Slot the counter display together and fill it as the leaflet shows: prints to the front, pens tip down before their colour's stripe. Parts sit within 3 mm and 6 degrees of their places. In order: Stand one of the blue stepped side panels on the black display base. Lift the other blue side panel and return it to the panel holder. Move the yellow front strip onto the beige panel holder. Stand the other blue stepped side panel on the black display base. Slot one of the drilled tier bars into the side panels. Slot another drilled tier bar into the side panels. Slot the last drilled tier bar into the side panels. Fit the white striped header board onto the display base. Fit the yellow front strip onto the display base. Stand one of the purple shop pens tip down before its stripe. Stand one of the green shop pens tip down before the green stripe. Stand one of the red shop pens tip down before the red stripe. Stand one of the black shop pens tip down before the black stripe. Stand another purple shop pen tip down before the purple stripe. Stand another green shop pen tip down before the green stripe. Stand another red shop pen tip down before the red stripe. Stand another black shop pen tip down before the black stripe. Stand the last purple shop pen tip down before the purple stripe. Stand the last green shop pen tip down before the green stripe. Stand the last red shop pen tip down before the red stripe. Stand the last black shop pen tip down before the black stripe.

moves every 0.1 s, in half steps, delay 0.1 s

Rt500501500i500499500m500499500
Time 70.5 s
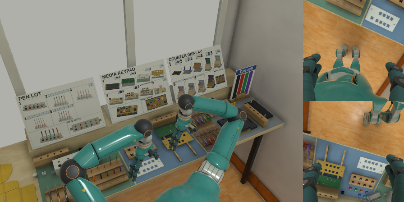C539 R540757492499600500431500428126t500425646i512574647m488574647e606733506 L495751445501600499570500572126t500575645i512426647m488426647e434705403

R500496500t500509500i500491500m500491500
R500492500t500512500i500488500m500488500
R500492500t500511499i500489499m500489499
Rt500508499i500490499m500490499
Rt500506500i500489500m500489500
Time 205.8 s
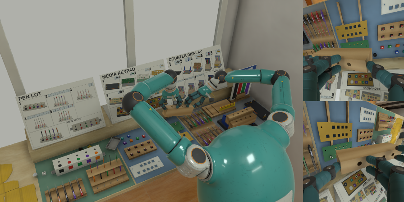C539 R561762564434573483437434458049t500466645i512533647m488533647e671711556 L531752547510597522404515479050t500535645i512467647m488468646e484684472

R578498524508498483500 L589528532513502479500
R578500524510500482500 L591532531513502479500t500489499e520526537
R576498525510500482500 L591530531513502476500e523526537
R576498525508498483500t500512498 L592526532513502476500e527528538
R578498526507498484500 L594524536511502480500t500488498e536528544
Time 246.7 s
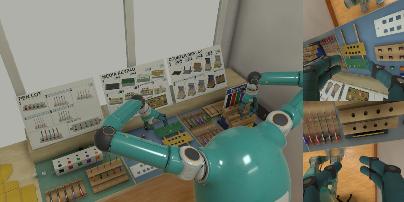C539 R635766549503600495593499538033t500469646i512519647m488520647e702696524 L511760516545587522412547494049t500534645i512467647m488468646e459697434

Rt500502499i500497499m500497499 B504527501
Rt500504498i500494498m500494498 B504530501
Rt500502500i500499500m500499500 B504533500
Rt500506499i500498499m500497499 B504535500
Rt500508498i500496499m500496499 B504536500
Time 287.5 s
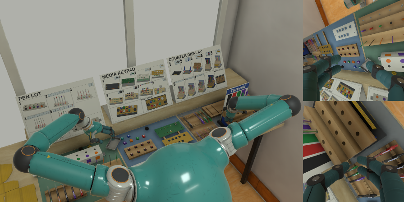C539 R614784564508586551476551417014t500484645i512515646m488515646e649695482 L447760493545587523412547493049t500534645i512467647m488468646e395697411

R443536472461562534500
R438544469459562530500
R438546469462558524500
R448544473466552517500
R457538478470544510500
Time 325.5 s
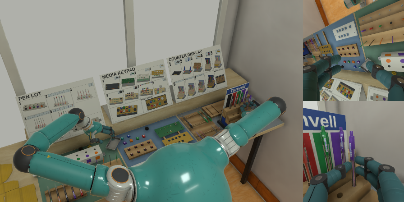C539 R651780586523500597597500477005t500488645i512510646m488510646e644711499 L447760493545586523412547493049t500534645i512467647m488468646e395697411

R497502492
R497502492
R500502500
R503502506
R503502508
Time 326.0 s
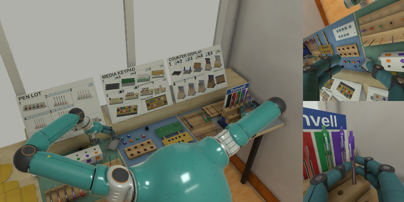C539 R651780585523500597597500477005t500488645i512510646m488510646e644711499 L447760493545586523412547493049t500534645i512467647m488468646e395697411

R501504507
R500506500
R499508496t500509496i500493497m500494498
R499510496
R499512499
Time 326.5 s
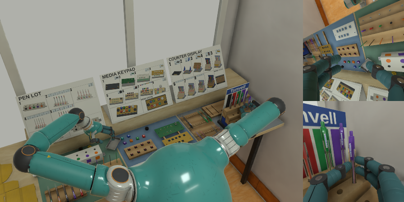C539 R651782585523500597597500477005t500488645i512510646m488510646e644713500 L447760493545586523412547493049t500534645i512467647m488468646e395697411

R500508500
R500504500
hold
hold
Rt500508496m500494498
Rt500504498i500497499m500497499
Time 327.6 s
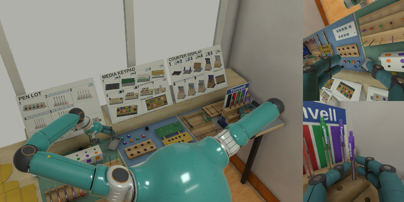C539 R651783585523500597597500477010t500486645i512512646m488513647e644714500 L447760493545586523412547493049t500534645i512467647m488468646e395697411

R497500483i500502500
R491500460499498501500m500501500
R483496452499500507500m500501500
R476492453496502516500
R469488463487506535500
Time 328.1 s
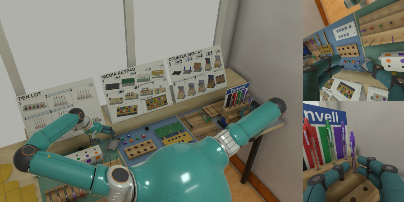C539 R649783578522501597597502477013t500484645i512515646m488515647e645712498 L447760493545586523412547493049t500534645i512467647m488468646e395697411

R465482476481512559500
R459478485479518572500
R456478488478524574500e507446448
R450482490478530571500e508460452
R443484492478534571500
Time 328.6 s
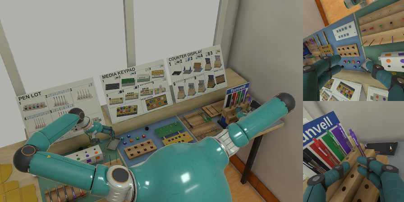C539 R639779571527531591580546461014t500484645i512515646m488515647e647697487 L446760493545586523412547493049t500534645i512467647m488468646e395697411

R442488496479538567500
R441492500479542564500
R435498503478548560500
R429502506478552557500
R427508512478556554500
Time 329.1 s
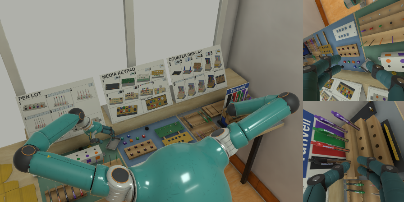C539 R622776570528565571520568430014t500484645i512515646m488515647e647694484 L447760493545586523412547493049t500534645i512467647m488468646e395697411

R425514519476560550500
R422522527476564544500
R420532536476566538500
R422546550476564533500e430550599
R425558567478562526500
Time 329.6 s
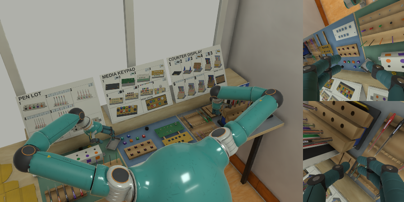C539 R600782575524590538448544427014t500484645i512515646m488515647e638704505 L447760493545587523412547493049t500534645i512467647m488468646e395697411

R440558570482552518500
R459556564487538513500
R476544555493526507500
R486534545494518503500
R492522528497510503500
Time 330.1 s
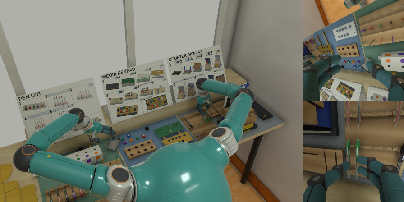C539 R585797592519598512415522452014t500484645i512515646m488515647e616719526 L447760493545587523412547493049t500534645i512467647m488468646e395696411

hold
hold
R503500500501500499500
hold
R500504500
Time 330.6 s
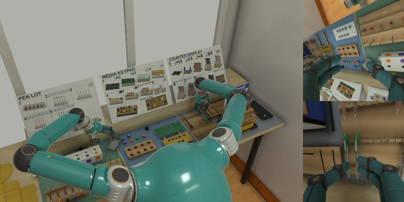C539 R584799595518598510413520456014t500484645i512515646m488515647e611723528 L447760493545586523412547493049t500534645i512467647m488468646e395696411

R500516500
R500530500
R500536500
R500532500
R501528501
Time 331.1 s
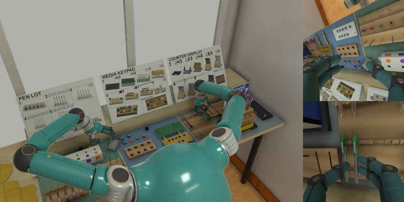C539 R584805595518598509413521456014t500484645i512515646m488515647e610725528 L447760493545586523412547493049t500534645i512467647m488468646e395696411

R500526500
R500522500
R500518500
R500510500e497498503
hold
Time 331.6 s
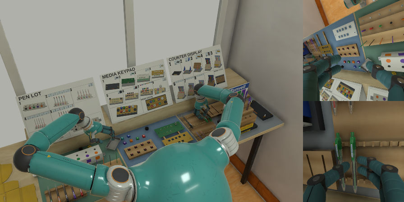C539 R584812596518598510413521456014t500484645i512515646m488515647e609729529 L447760493545586523412547493049t500534645i512467647m488468646e395696411

hold
hold
hold
Rt500501500i500499500m500498500
Rt500504500i500495500m500495500
Rm500495500
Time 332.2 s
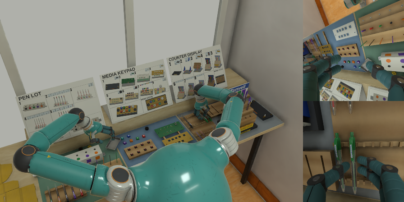C539 R584812596518598510413521456013t500484645i512515646m488515647e608728529 L447760493545586523412547493049t500534645i512467647m488468646e395697411

Rt500504500i500495500m500495500
Rt500501500i500499500m500499500
Rt500504498i500497498m500497498
Rt500508496i500495497m500494497
Rt500510496i500493497m500493497
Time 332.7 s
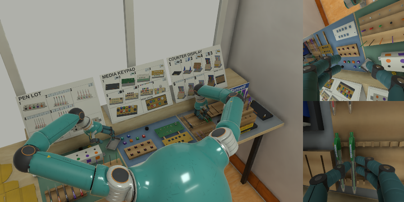C539 R584812596518598510413521456007t500487646i512511647m488511647e608728529 L447760493545586523412547493049t500534645i512467647m488468646e395697411

hold
R501486499
R501468499m500493497
R508450486501496499500
R520442463503490497500
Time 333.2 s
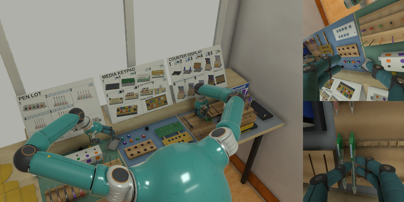C539 R585810596518598510413521456005t500488645i512511646m488511646e610726529 L447760493545586523412547493049t500534645i512467647m488468646e395697411

R536430443507482496500
R549424428510474493500
R560418425511464489500
R568414432513454484500
R575416444517446477500
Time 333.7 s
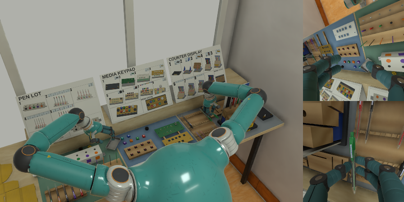C539 R596789580521595522425531441005t500488645i512511646m488511646e631710514 L447760493545586523412547493049t500534645i512467647m488468646e395697411

R579420454521438470500
R576428468521436465500
R572438478521438459500
R566452487521440453500e524464411
R564462493521442448500e517472424
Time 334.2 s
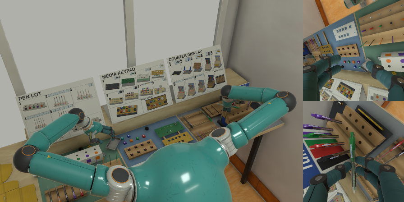C539 R617767570526580555481560422005t500488645i512511646m488511646e647694485 L447760493545586523412547493049t500534645i512467647m488468646e395697411

R555474498521446445500e508476441
R548484500521450442500e501480459
R542496503521456436500e500492480
R540498503522460432500e501500496
R533508504521464431500e500508517
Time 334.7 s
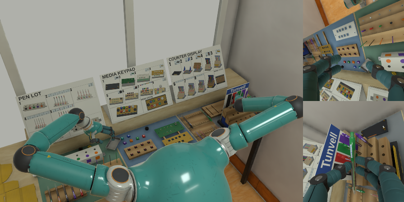C539 R632760570528550582552563443005t500488645i512511646m488511646e649688471 L447760493545586523412547493049t500534645i512467647m488468646e395697411

R528514506522468429500e500518537
R523522508524474428500
R518524513525478426500
R516528521519484438500
R516528530515492456500
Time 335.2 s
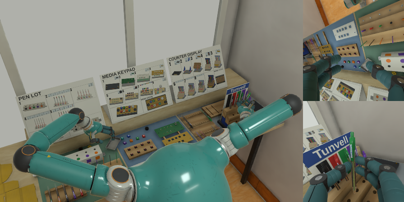C539 R639764572524512596595519474005t500488645i512511646m488511646e648694482 L447760493545586523412547493049t500534645i512467647m488468646e395696411

R516526538510498476500
R513524544503500492500
R507514532
R501506513500500500500
hold
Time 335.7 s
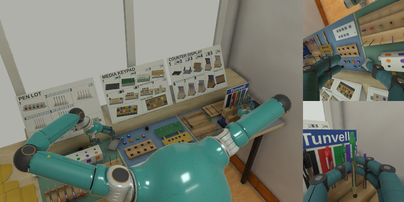C539 R643771582522500598598500478005t500488645i512511646m488511646e646704494 L447760493545587523412547493049t500534645i512467647m488468646e395696411

hold
hold
R501502499
R503506497
R501510496500500497500
R500512497
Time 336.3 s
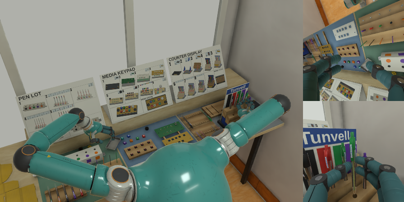C539 R643771582522500598598500478005t500488645i512511646m488511646e646704495 L447760493545586523412547493049t500534645i512467647m488468646e395696411

R500512500
R500512500
R500512500
R500510500
R500510503
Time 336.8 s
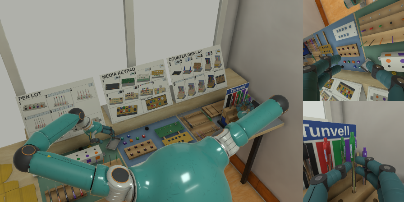C539 R643775581522500598598499478005t500488645i512511646m488511646e645707497 L447760493545586523412547493049t500534645i512467647m488468646e395696411

R501510504
R501510504
R500512503
R501510501
R500506497
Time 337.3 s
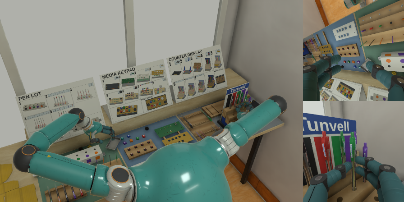C539 R643778582522500598598499478005t500488645i512511646m488511646e644709499 L447760493545586523412547493049t500534645i512467647m488468646e395696411

R497504492
R497504489
hold
R501502504
R501502510
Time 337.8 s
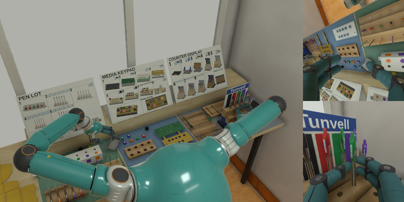C539 R643779580522500598597499478005t500488645i512511646m488511646e644710499 L447760493545586523412547493049t500534645i512467647m488468646e395696411

R503502508
R500502500
R496502493
R496502490
R500502497
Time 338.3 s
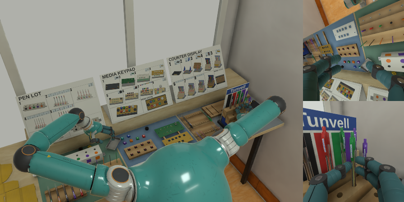C539 R643779581522500598597499478005t500488645i512511646m488510646e644710499 L447760493545586523412547493049t500534645i512467647m488468646e395696411

R503502506
R503502508
R501502507
R500506503
R499510496
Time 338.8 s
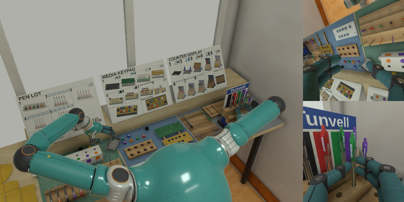C539 R643780582522500598597499478005t500488645i512511646m488510646e644711500 L447760493545586523412547493049t500534645i512467647m488468646e395696411

R500510494
R500510497t500509496m500494498
R500510500
hold
hold
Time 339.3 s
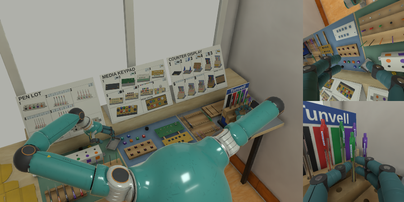C539 R643783581522500598598499478005t500488645i512511646m488511646e643713501 L447760493545586523412547493049t500534645i512467647m488468646e395696411

hold
Rt500505498i500496499m500497499
Rt500501500i500499500m500499500
Rt500499500i500501500m500501500
Rt500497500i500503500m500503500
hold
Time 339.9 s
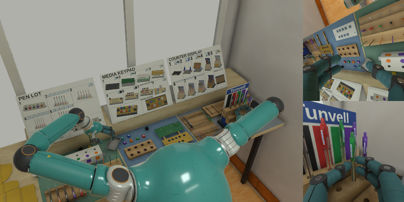C539 R643783581522500597597499478007t500487646i512512647m488511647e643713501 L447760493545586523412547493049t500534645i512467647m488468646e395696411

hold
Rt500499500
Rt500499500m500501500
R497500489m500501500
R493500468
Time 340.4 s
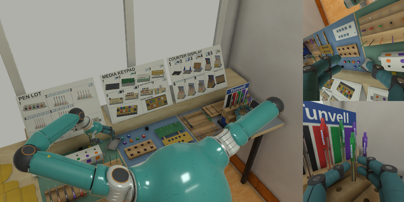C539 R643783581522500597597499478012t500485645i512515647m488514647e643713501 L447760493545586523412547493049t500534645i512467647m488468646e395696411

R486498455500500506500i500501500
R476492456496498516500
R469486469489498531500
R460480486480498554500
R456478496473502569500
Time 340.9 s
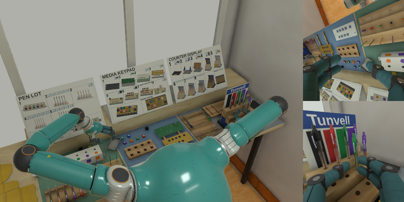C539 R638781571521507597597510478014t500484645i512515647m488515647e645707496 L447760493545586523412547493049t500534645i512467647m488468646e395696411

R453482499469506574500
R453488499469512574500e510458442
R455496497469518571500e510474450
R455502495466522568500
R455506492464526565500
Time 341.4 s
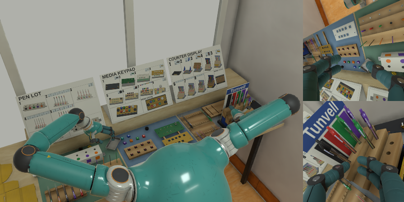C539 R625778570512544589568561460014t500484645i512515647m488515647e648694482 L446760493545586523412547493049t500534645i512467647m488468646e395697411

R453514488462530564500
R455518486462534561500
R457522483461538557500
R455526480458544551500
R455530478455546548500
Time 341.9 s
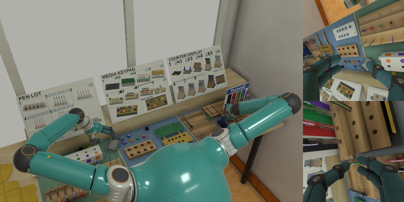C539 R612782566499576565510565425014t500484645i512515647m488515647e647691481 L447760493545586523412547493049t500534645i512467647m488468646e395697411

R455532475454548544500
R453534473452552540500
R450534471451554536500
R450532468449556529500
R450530468449556523500
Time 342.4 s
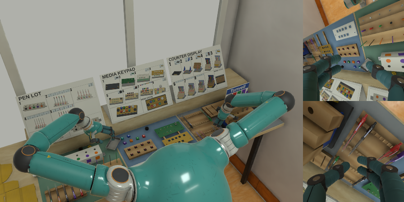C539 R599791559487594530452520415014t500484645i512515647m488515647e645697490 L447760493545587523412547493049t500534645i512467647m488468646e395697411

R455528469452552517500
R462524473455546512500
R467518479462538507500
R474514483472528503500
R483510489482520502500
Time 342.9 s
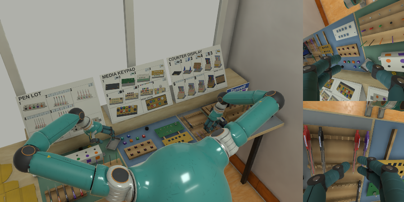C539 R587798550478597495418479447014t500484645i512515647m488515647e641705502 L447760493545587523412547493049t500534645i512467647m488468646e395697411

hold
R499500499497502500500
R501500499
hold
R501510499
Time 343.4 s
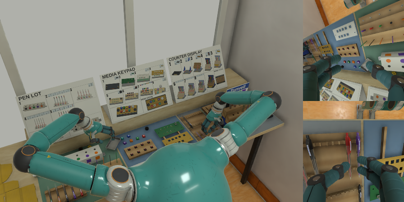C539 R585799548477597488414474457014t500484645i512515647m488515647e640707504 L447760493545586523412547493049t500534645i512467647m488468646e395697411

R501526496
R501540496500498500500
R503542497
R503538497
R501532499
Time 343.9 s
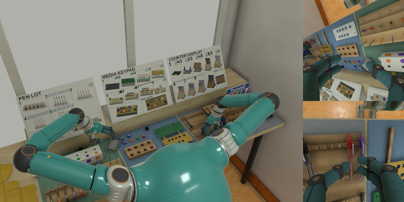C539 R585807547477597488414474456014t500484645i512515647m488515647e639710506 L447760493545586523412547493049t500534645i512467647m488468646e395697411

R499524499
hold
hold
hold
hold
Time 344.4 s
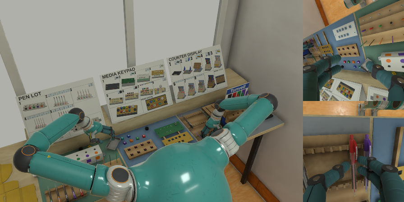C539 R585812547477597488414474456014t500484645i512515647m488515647e638713507 L447760493545586523412547493049t500534645i512467647m488468646e395697411

Rt500505500i500495500m500495500
hold
Rt500505500i500495500m500495500
R500500500t500501500i500499500m500499500
Rt500504498i500497499m500497499
